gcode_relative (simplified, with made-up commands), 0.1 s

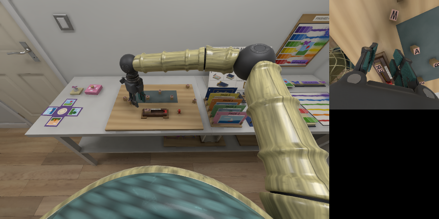R 594 304 97, 0 -1 -100, 91 -40 0, 44. Camera 127 20 601, 65 17 -74, 25 -97 0

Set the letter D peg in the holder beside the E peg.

G91 G1 X3.0 Y15.6 Z0.0 A0.0 B0.0 C-6.7 S43.9
